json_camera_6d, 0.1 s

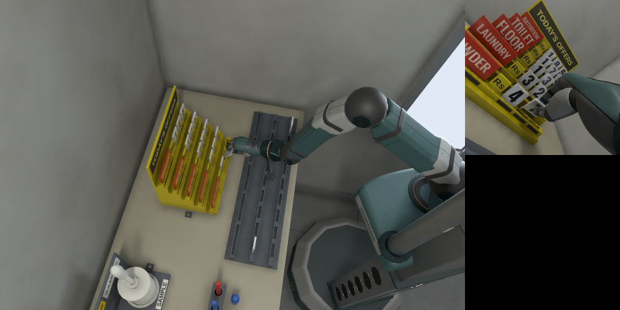R -3 -18 1339, -49 12 86, -80 -45 -39, 0, tips 15 39 124, 16 55 125, 7 45 63. Base. Camera 1245, 3 -47 -88
{"arm": {"position": [-0.003, -0.018, 1.339], "rotation": [-0.336, 0.886, -0.320, -0.803, -0.447, -0.394], "gripper": 0.000, "thumb": [0.015, 0.039, 0.124], "index": [0.016, 0.055, 0.125], "middle": [0.007, 0.045, 0.063]}, "base": [0.000, 0.000, 0.000]}

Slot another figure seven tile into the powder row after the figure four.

{"arm": {"position": [-0.004, -0.014, 1.345], "rotation": [-0.336, 0.889, -0.312, -0.805, -0.443, -0.394], "gripper": 0.000, "thumb": [0.016, 0.049, 0.121], "index": [0.018, 0.046, 0.122], "middle": [0.007, 0.045, 0.063]}, "base": [0.000, 0.000, 0.000]}
